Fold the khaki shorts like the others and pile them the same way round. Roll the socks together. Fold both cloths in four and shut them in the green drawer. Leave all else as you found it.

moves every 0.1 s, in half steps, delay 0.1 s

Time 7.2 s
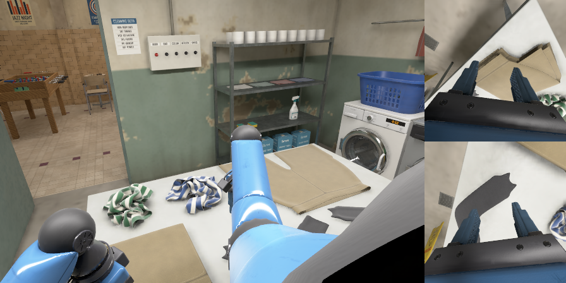C522 R519617395500600500414500552060e516569316 L451622336512597521414500552060e411600259

B499508494
B499513489
B499518484
B498524479
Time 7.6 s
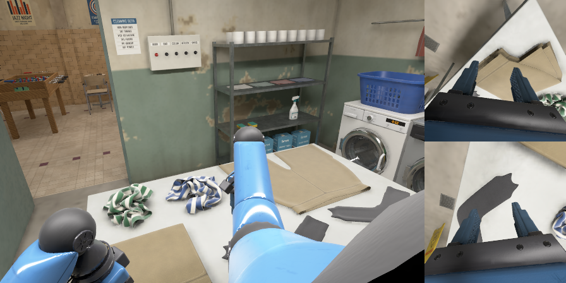C522 R520617393500600500416500554060e515569314 L451622336512597521416499554060e409600260

B497529475
B497534471
B498538467
B497542463
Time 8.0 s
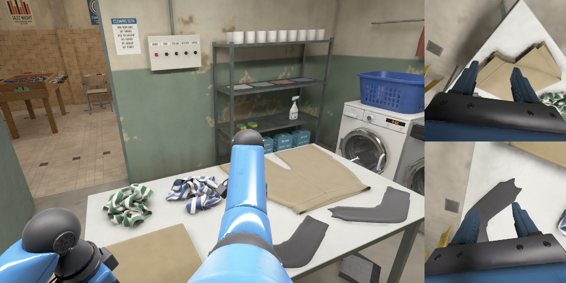C522 R519617387500600500420500561060e508569309 L445622335514597519421499561060e399600263

L498500502 B497545460
B497549457
B497553454
B497555452
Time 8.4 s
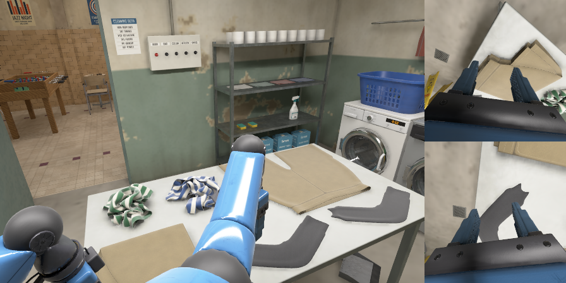C522 R518617377500600500429500570060e498569302 L438622336517597517429499570060e383600270

B497557450
B497559448
B496561447
B497561447
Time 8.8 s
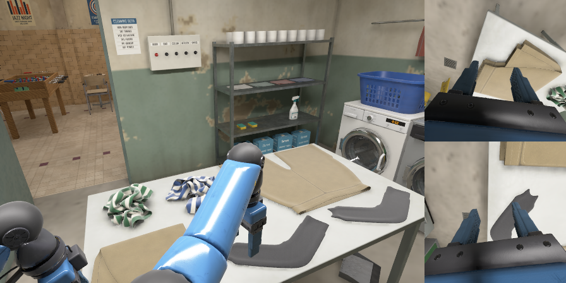C522 R515617366500600500441500581060e483569295 L429622337519597515441500581060e365600281

B497561446
B497561446
B496561447
B497560448
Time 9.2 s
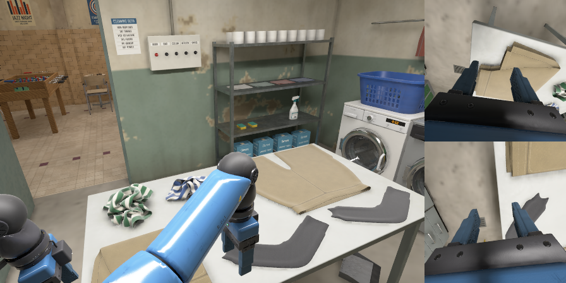C522 R509617354500600500455500589060e467569290 L420622341522597511455500589060e348600296

B497558449
B497556451
B496553453
B497550456
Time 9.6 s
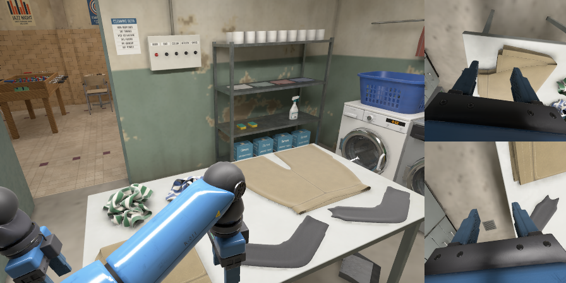C522 R503617345500600500470500595060e450569288 L413622345523597508470500595060e334600312

B497547458
B497544461
B497540465
B498535469
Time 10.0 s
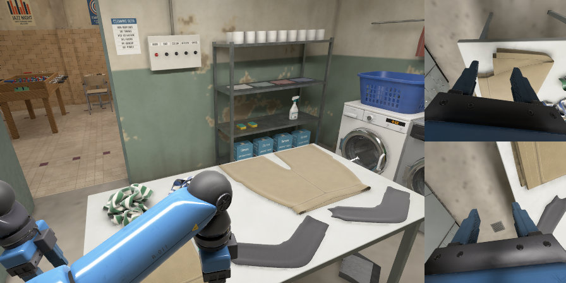C522 R496617338500600500482500598060e437569287 L407622350524597505482500598060e324600327

B498530473
B497526478
B498521482
B499515486
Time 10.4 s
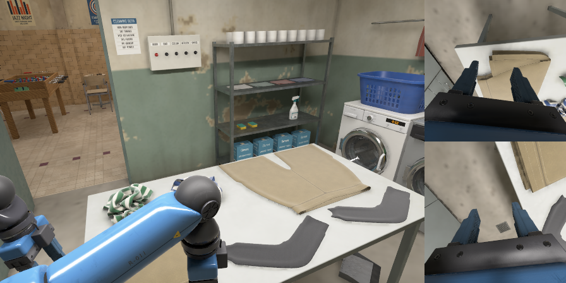C522 R492617334500600500490500599060e428569289 L404622353524597503490500600060e319600338

B499510491
B499505496
B500503499
B500506498
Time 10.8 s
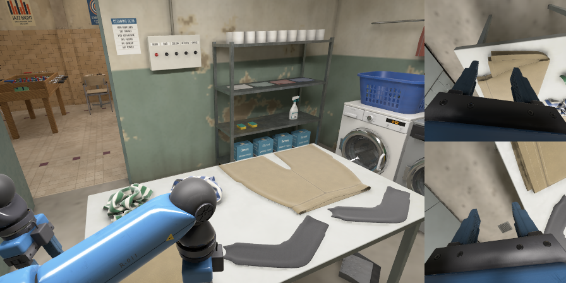C522 R491617333500600500492500600060e425569289 L403622354524597502492500600060e318600342

B500512496
B500518494
B500523492
B500529489
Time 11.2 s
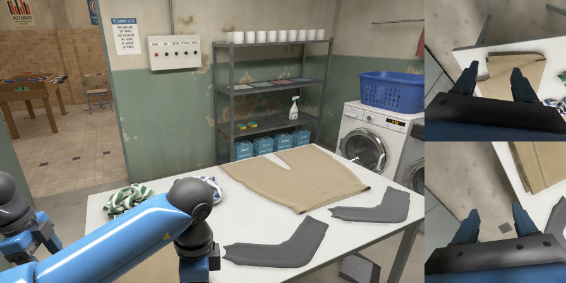C522 R488617335499600500494500600060e422569292 L401622357524597502494499600060e316600346

B500534487
B500538486
B501542484
B501547482
